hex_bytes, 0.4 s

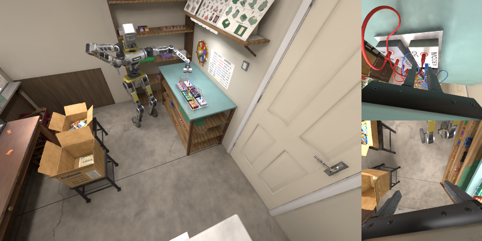R -509 662 1232, 0 100 0, 71 0 70, 110. L 111 983 1679, 0 76 -65, 100 0 -1, 26. Base. Camera 1882, 2 73 68, 100 -2 0

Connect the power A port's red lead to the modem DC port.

8008008008008008000005CF778501818BD4800A1A800800800
